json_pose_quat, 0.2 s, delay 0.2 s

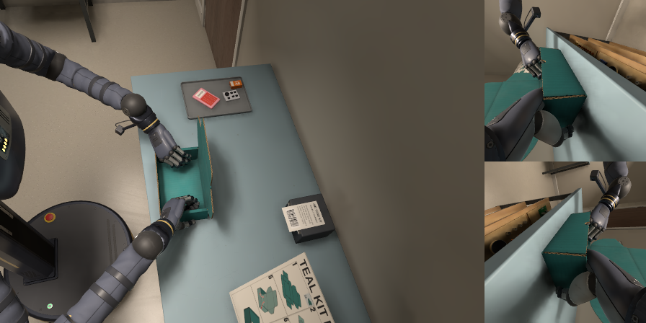R 502 -151 881, 69 2 -72, 1 100 3, 22, tips 15 28 125, 21 65 126, 4 65 126, -12 66 122, -27 68 109. L 508 55 879, 68 -6 -73, 4 100 -4, 21, tips 13 -29 123, 21 -65 124, 4 -65 124, -12 -67 121, -28 -69 110. Camera 429 -511 1873, 24 45 -86, 96 -25 14
{"right": {"position": [0.502, -0.151, 0.881], "rotation": [0.374, 0.009, 0.927, 0.015], "gripper": 0.022, "thumb": [0.015, 0.028, 0.125], "index": [0.021, 0.065, 0.126], "middle": [0.004, 0.065, 0.126], "ring": [-0.012, 0.066, 0.122], "little": [-0.027, 0.068, 0.109]}, "left": {"position": [0.508, 0.055, 0.879], "rotation": [0.368, 0.009, 0.929, -0.027], "gripper": 0.021, "thumb": [0.013, -0.029, 0.123], "index": [0.021, -0.065, 0.124], "middle": [0.004, -0.065, 0.124], "ring": [-0.012, -0.067, 0.121], "little": [-0.028, -0.069, 0.110]}}

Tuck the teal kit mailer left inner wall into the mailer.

{"right": {"position": [0.485, -0.155, 0.943], "rotation": [0.315, 0.033, 0.948, 0.018]}, "left": {"position": [0.496, 0.058, 0.932], "rotation": [0.326, 0.016, 0.945, -0.031], "gripper": 0.071, "thumb": [0.014, -0.005, 0.125], "index": [0.021, -0.092, 0.125], "middle": [0.004, -0.089, 0.126], "ring": [-0.012, -0.089, 0.121], "little": [-0.028, -0.091, 0.109]}}
